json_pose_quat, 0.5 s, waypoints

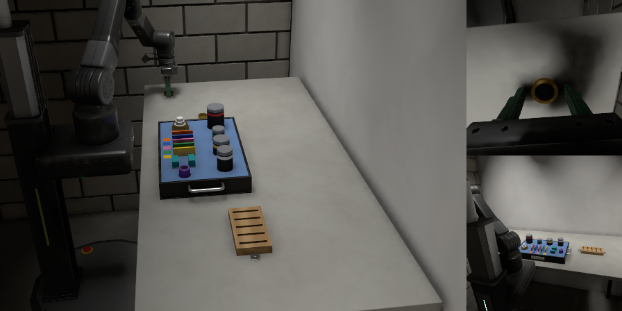R 306 489 16, 0 0 -100, 0 100 0, 64. Base. Camera 314 -1698 903, 11 87 -49, 99 -13 -1
{"arm": {"position": [0.306, 0.489, 0.016], "rotation": [0.001, -0.001, -1.000, 0.002], "gripper": 0.064}, "base": [0.000, 0.000, 0.000]}

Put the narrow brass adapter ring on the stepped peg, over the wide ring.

{"arm": {"position": [0.306, 0.489, 0.014], "rotation": [0.001, 0.000, -1.000, 0.002], "gripper": 0.035}}
